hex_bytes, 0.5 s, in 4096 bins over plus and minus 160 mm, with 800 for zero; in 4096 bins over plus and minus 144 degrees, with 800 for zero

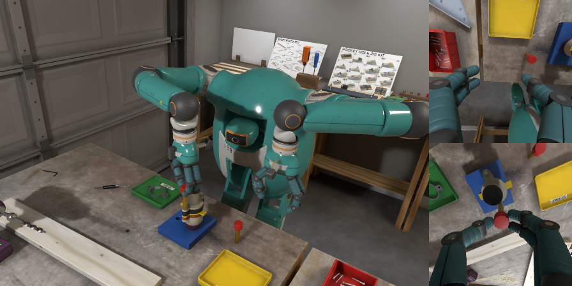R -59 534 775, 0 100 0, 58 0 -81, 22, tips 0 -19 143, 12 19 145, -12 20 146. L 181 520 710, 0 100 0, -82 0 57, 68, tips 0 44 145, 12 -42 146, -12 -42 146. Base. Camera 721, 2 45 89, 100 -4 0

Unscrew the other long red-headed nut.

81C80D802806802B89D55800800800800800800800800800800800800800800800745800800800800800800800800800800800800
